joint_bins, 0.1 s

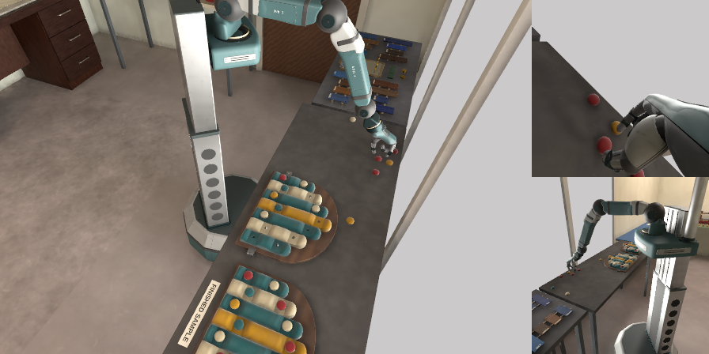R joints 36 82 73 -12 0, 582 -360 41, 0 1 -100, 81 -59 -1, 22, tips 16 21 124, 15 73 126, 6 43 74. Torso joints 864. Base. Camera -189 -1177 997, 21 64 -74, 96 -29 2

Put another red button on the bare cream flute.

128 128 128 128 128 59 128 128 128 128 128 128 128 128 128 128 128 128 128
